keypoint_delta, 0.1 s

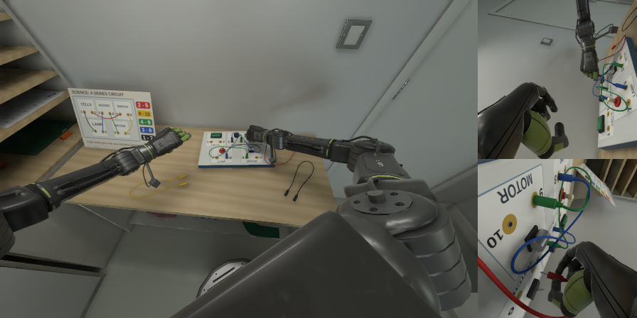R 80 566 642, 7 52 85, -100 0 9, 1, tips 18 35 107, 19 56 108, 6 45 64, -10 43 57, -21 41 52. L -222 451 476, 22 55 80, -81 57 -17, 10, tips 18 -29 106, 18 -65 107, 7 -43 74, -10 -40 67, -21 -39 60. Base. Head -29 50. Camera 641, 0 77 64, 100 0 0

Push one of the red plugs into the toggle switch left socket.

R500501501495502500504501499t500504498i501496498m500500500r500500499l500500500 L500500500496503499504498501t500501500i500500500m500500500l500500500 E500500
